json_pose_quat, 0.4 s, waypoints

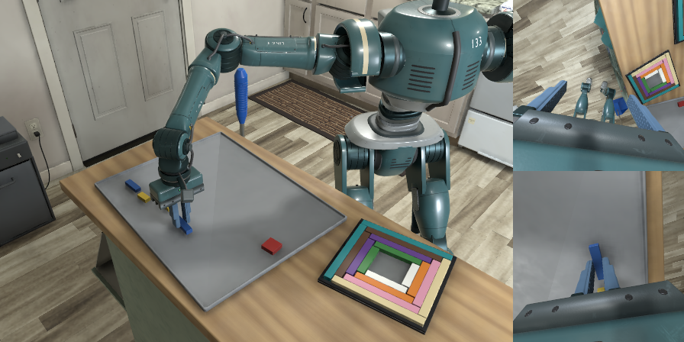R 281 -671 896, 0 0 -100, 50 -87 0, 16. L 497 79 1182, 0 0 -100, 0 -100 0, 110. Base. Camera 1073 -611 1602, -80 12 -59, 15 99 0
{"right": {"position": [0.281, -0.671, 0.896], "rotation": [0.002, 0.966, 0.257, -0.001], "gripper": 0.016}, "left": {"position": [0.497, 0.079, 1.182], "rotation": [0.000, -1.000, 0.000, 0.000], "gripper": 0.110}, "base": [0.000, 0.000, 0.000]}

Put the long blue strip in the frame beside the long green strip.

{"right": {"position": [0.301, -0.617, 0.922], "rotation": [-0.012, 0.962, 0.274, -0.008], "gripper": 0.010}}
